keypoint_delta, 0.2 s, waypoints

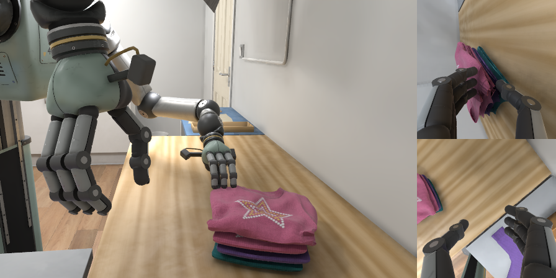R -103 153 346, 23 97 -12, -49 1 -87, 66, tips 0 -43 145, 23 42 147, 0 41 146, -23 42 147. L 43 328 731, 14 47 -87, -6 88 47, 34, tips 0 26 145, 23 -25 147, 0 -25 147, -23 -25 147. Base. Camera 398, 1 27 96, 100 -3 0

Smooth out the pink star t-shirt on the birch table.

R500499499503500505499501497t500500500i500500500m500500500 L500499498500491495499513505t500492499i500506499m500506499r500506499 B500500500
